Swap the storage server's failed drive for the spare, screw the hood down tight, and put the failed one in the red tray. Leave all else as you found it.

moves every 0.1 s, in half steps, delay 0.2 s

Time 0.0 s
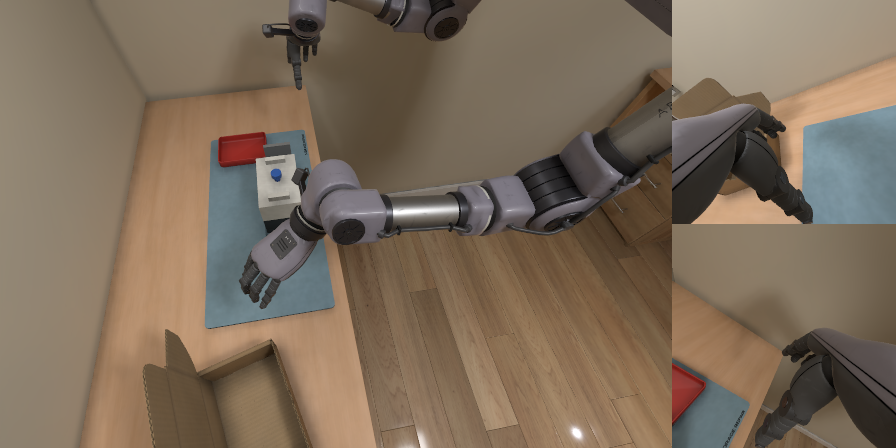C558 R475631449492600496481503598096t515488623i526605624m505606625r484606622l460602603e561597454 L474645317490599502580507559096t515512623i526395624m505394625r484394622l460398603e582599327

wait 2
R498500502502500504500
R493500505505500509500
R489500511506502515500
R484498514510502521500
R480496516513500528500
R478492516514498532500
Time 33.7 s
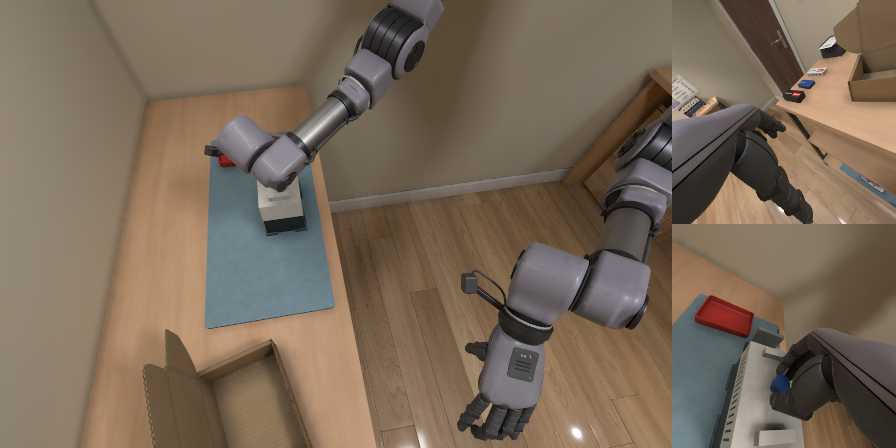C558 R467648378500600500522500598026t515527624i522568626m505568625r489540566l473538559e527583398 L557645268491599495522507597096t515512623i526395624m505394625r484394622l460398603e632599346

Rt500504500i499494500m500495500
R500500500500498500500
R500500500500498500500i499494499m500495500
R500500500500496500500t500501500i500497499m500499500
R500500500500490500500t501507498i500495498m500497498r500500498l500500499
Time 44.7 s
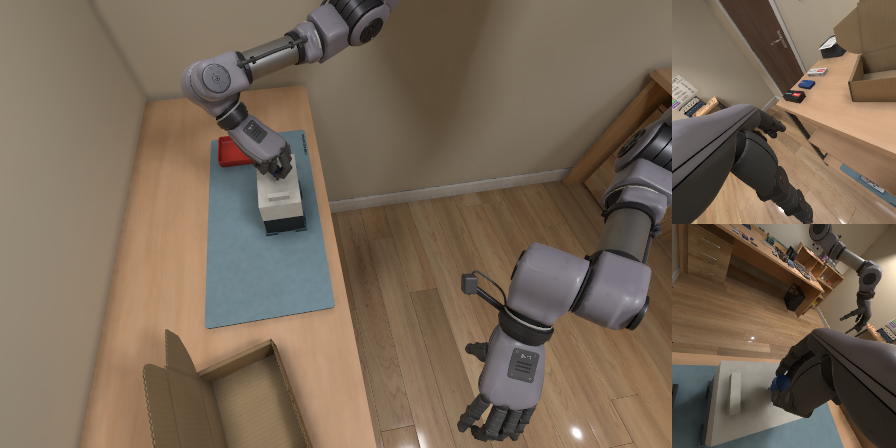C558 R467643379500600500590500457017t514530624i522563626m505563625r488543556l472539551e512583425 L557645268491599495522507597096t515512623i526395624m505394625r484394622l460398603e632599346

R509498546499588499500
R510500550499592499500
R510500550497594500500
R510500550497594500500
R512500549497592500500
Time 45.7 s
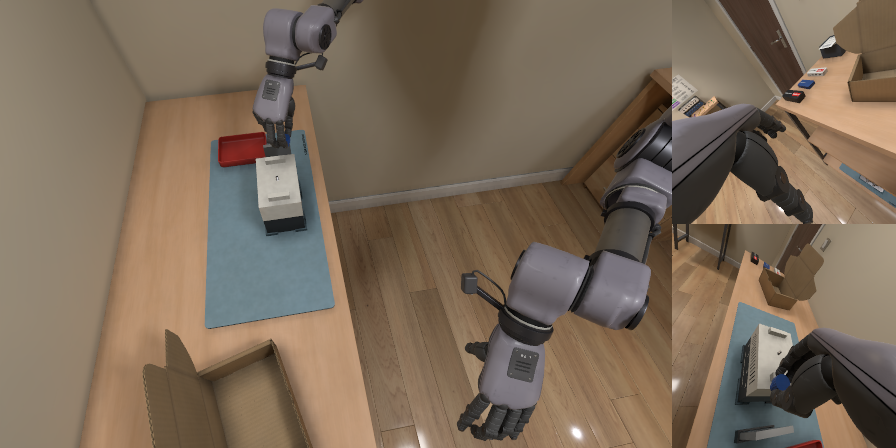C558 R472641401501600501462501407017t516530624i522563626m505563625r488543556l472540551e528578486 L557645268491599495522507597096t515512623i526395624m505394625r484394622l460398603e632599346

R491532579500578503500
R489538583501576501500
R489546583501574501500t500513496
R487564574501564501500
R487584560501548501500
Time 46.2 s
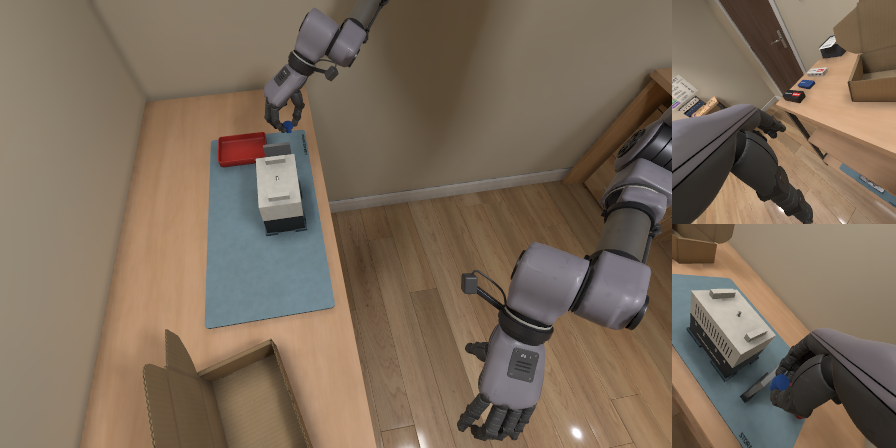C558 R470647419501600499411500455017t516530624i522563626m505563625r488543556l472540551e541579493 L557645268491599495522507597096t515512623i526395624m505394625r484394622l460398603e632599346

R490592536501528501500
R493594522
R497578511
R497558506
R497530503
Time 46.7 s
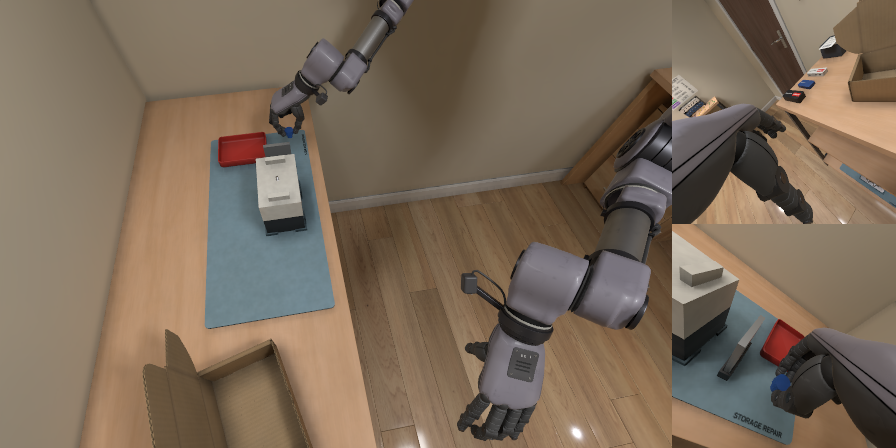C558 R468667432500600499400500490017t514530624i522563625m505563625r488543556l472540551e550589485 L557645268491599494522507597096t515512623i526395624m505394625r484394622l460398603e632599346

R499512501
hold
hold
Rt503513497
R500504500
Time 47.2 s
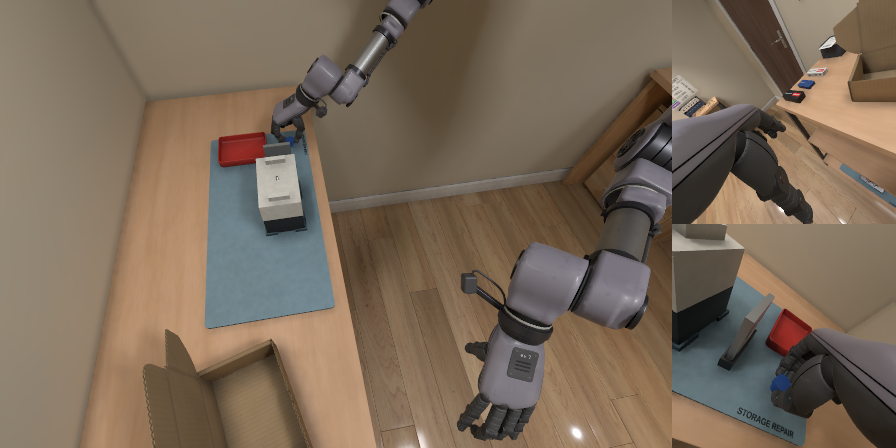C558 R467675433500600500401500490017t514530624i522563625m505563625r488543556l472540551e551592480 L557645268491599495522507597096t515512623i526395624m505394625r484394622l460398603e632599346

R500508500
R500510500
R500510500
R500510500
R500510500
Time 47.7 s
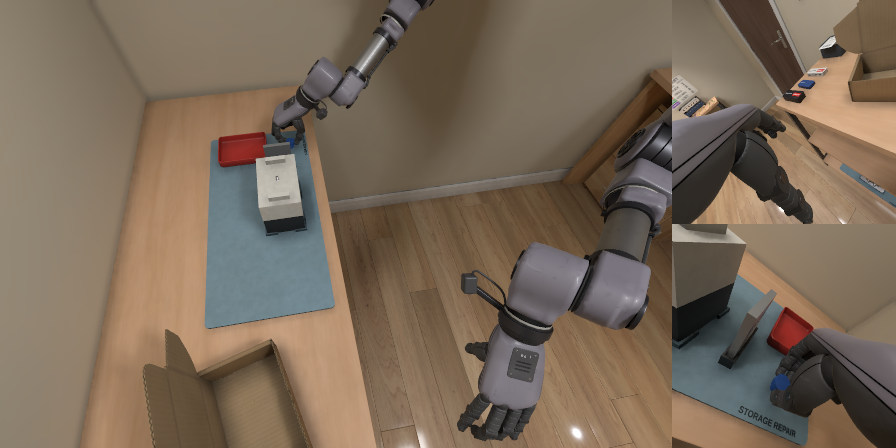C558 R467677433500600500401500490017t516530624i522563626m505562625r488543556l472540551e551592479 L557645268491599495522507597096t515512623i526395624m505394625r484394622l460398603e632599346

R500510500
R500510500t501514496
R500498500
hold
hold
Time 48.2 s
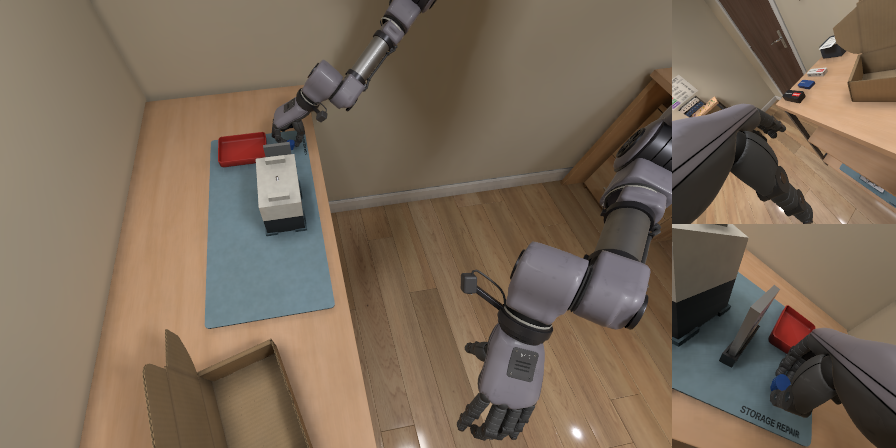C558 R467679433499600500401499490017t515530624i522563625m505562624r488543556l472540551e551593477 L557645268491599495522507597096t515512623i526395624m505394625r484394622l460398603e632599346

hold
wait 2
Rt500507498i500496499m500498499
Rt501500500i500499500m500499500
Rt500499500i500501500m500501500
hold
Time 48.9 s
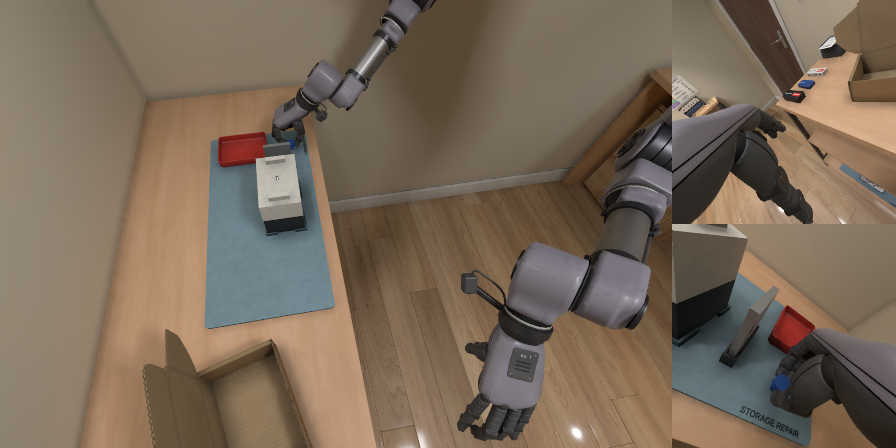C558 R467678433500600500401500490018t515529624i522563625m505563625r488543556l472540551e551593478 L557645268491599495522507597096t515512623i526395624m505394625r484394622l460398603e632599346

Rt500499500i500501500m500501500
Ri500501500m500502500
Rt500495500i501506500m500506500
Rt500493500i501508500m500508500r500498505l500499504
Rt500495500r500499505l501497505
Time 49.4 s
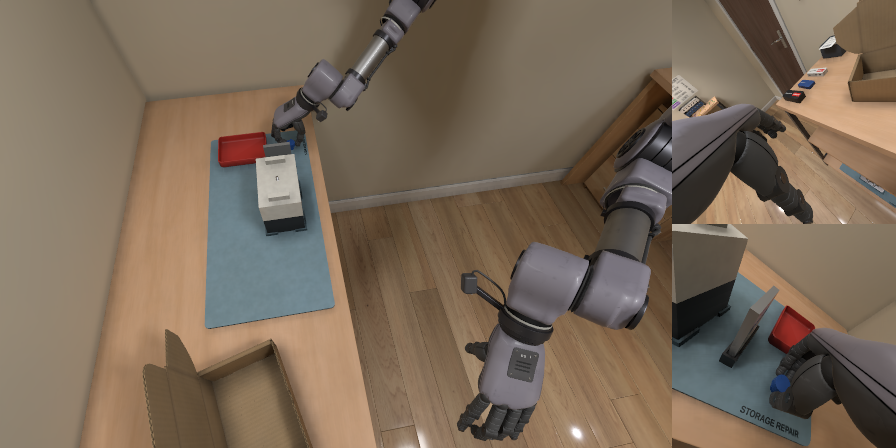C558 R467678433500600500401500490022t515527625i522565626m505564625r488543556l472540551e551593478 L557645268491599495522507597096t515512623i526395624m505394625r484394622l460398603e632599346

Ri500503500r500499505l501498506
Rr500499506l500499505
hold
R500484500r500499504l500500502
R499452501
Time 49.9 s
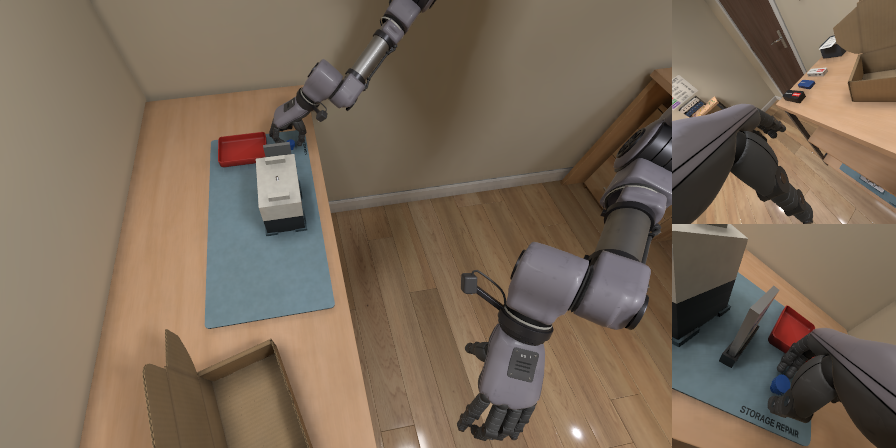C558 R467678433500600500401500490035t515522625i523572626m505572625r489540563l473538558e551593478 L557645268491599495522507597096t515512623i526395624m505394625r484394622l460398603e632599346

R500416500
R499390496
R500384473498500504500
R500390441497498508500
R501416409494494511500
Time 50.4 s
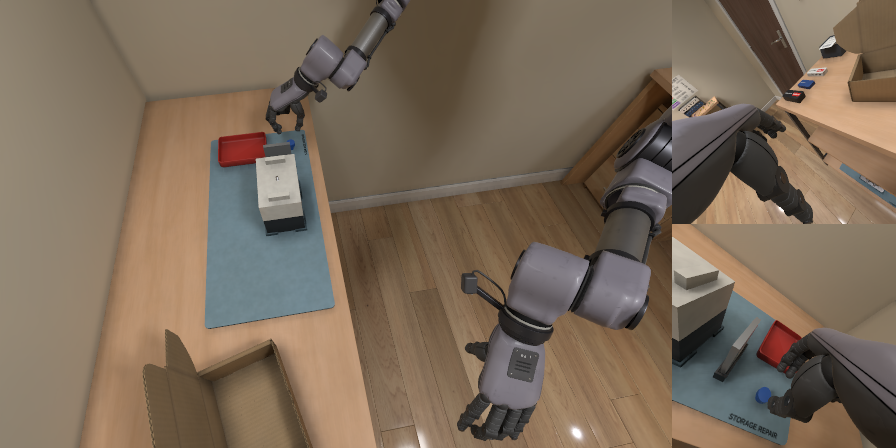C558 R467660432499600500401499490035t515522625i523572626m505572625r489540566l473538559e548586488 L557645268491599495522507597096t515512623i526395624m505394625r484394622l460398603e632599346

R500438387492494515500
R502462374492494518500
R505480366492494518500
R503494370494494517500
R503502370494494517500
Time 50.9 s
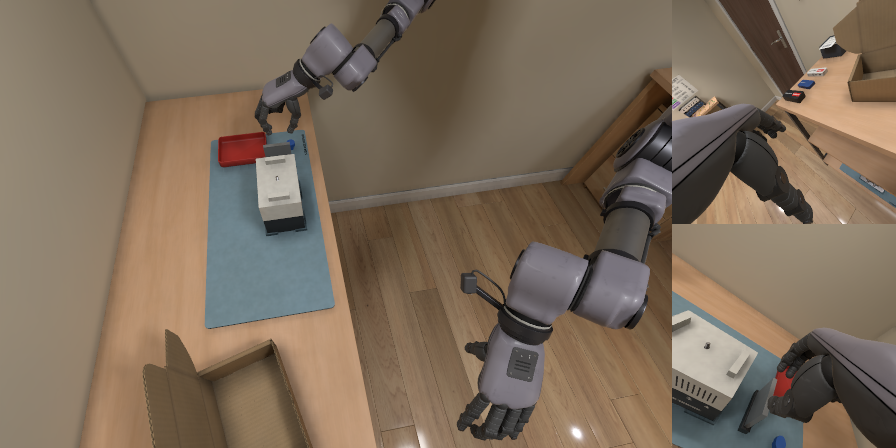C558 R467643406487599494402486486035t515522625i523572626m505572625r489540566l473538559e551593477 L557645268491599494522507597096t515512623i526395624m505394625r484394622l460398603e632599346

R505506390494494514500
R504506418494496511500
R502502452
R501502480
R500500494499498501500
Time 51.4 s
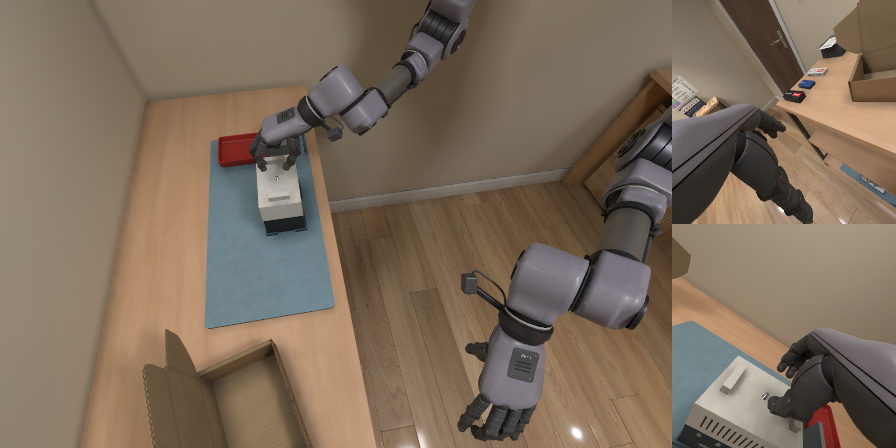C558 R467643378475596488405473483035t515522625i523572626m505572625r489540566l473538559e561604446 L557645268491599494522507597096t515512623i526395624m505394625r484394622l460398603e632599346

hold
hold
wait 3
R500500503
hold
R499500501
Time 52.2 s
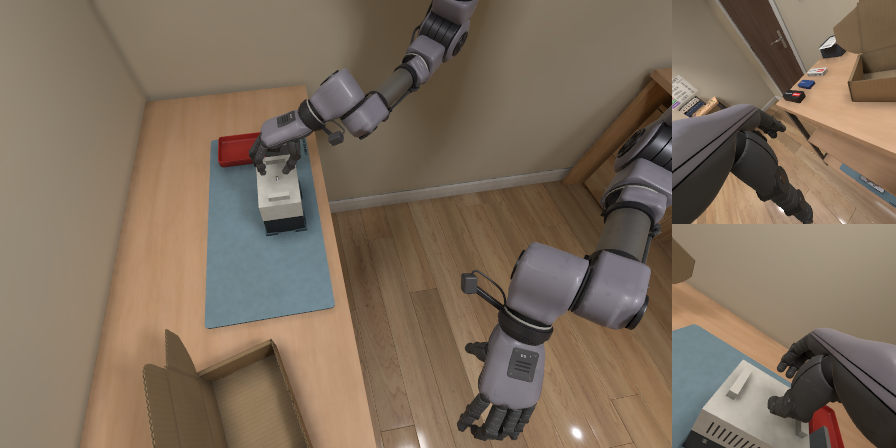C558 R467643377475596487405473483035t515522625i523572626m505572625r489540566l473538559e561604444 L557645268491599495522507597096t515512623i526395624m505394625r484394622l460398603e632599346

hold
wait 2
Rt500493501i501510500m500504501r500500501
Rt499474500i503530496m500521499r500501513l500499507
Rt500456493i505547487m500543492r499525541l499507529
Rt500452485i505549479m500549485r494571544l492542545
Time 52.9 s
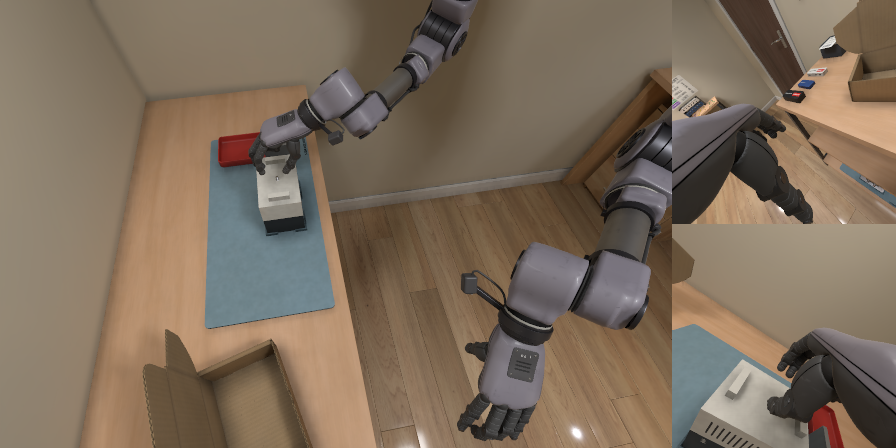C558 R467643377475596487405473483042t515518625i523577626m505574626r489540566l473538559e561604444 L557645268491599495522507597096t515512623i526395624m505394625r484394622l460398603e632599346

Rt501463481m500539483r492589522l483583520
Ri502516489r494565500l484578498
Rm500511492r497533488
Rr499512493l497513488
R500504500t500502501i500499501m500498502r500502500l501497503
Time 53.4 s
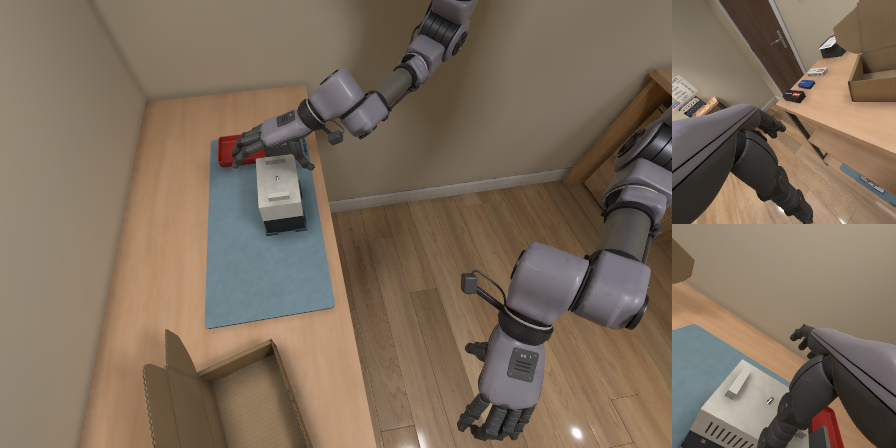C558 R467643377475596487405473483096t515464608i529631605m505630608r482624607l457616592e561604444 L557645268491599495522507597096t515512623i526395624m505394625r484394622l460398603e632599346

R500524500t500506504i499495505m500493507r501494505l502492508
R500546500t499508508i499491508m500489510r501489509l501495505
R500558500t500511508i499489509m500488509r501489509l501496504
R500558500500500500500t500508506i499489509m500494504r501491508
R500554500i499495504m500494504r500496503
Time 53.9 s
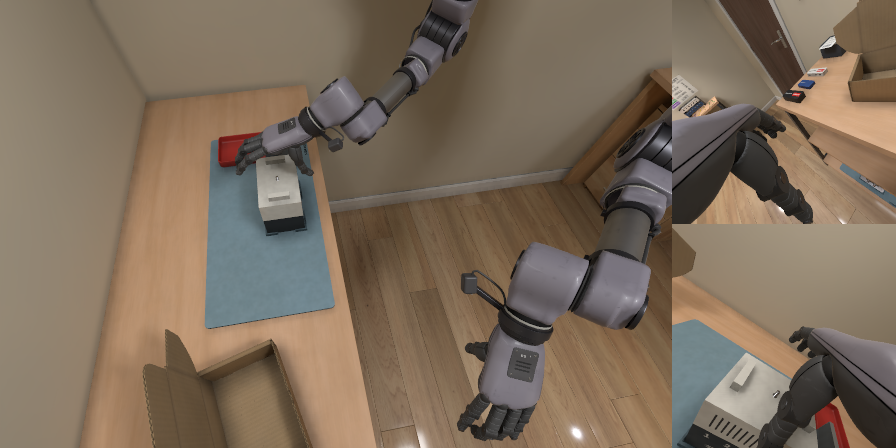C558 R467649377475596488405473483096t515469613i528626610m505625614r482624610l458612596e561604444 L557645268491599495522507597096t515512623i526395624m505394625r484394622l460398603e632599346

R500548500t500501501i499495503r500497502
R500528500i500496502
R500510500t500501500m500498501
Rt500502500
Rt499502501m500498501
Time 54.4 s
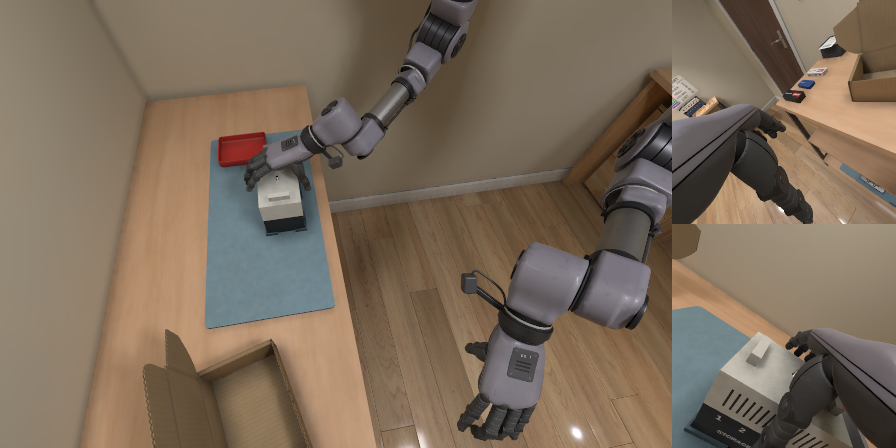C558 R467660377475596488405473483096t515476617i527616618m505617619r483617616l458611597e560604442 L557645268491599495522507597096t515512623i526395624m505394625r484394622l460398603e632599346

Rt499500501i500497502m500497503r500497502l500502498
Rt500506503i499493503m500492502r501493503
Rt501512505i499493503m500492502r501493503
Rt501509503i499493502m500492501r501493502l499504497
Rt501511504i499493502m500492501r501492502l499504496
Rt501512504i499492502m500492501r501492502
